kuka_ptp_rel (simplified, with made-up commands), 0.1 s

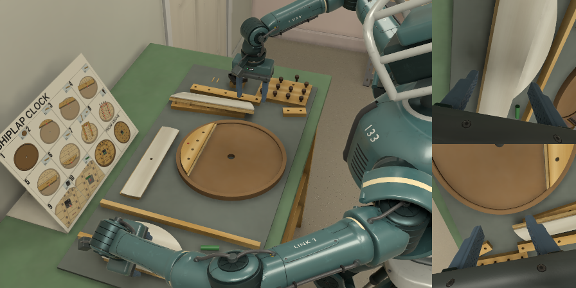R joints 119 53 -124 102 -75 76 -47, 460 -283 159, 0 0 -100, 100 0 0, 62. L joints 92 45 -112 65 -51 66 8, 560 275 72, 0 -46 -89, 1 -89 46, 74. Torso joints 410. Base. Camera 158 858 1054, 25 -69 -68, -94 -33 -1

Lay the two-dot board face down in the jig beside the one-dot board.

L: PTP_REL {A1 -0.21, A2 -0.03, A3 0.01, A4 -0.04, A5 -0.02, A6 -0.17, A7 -0.09}
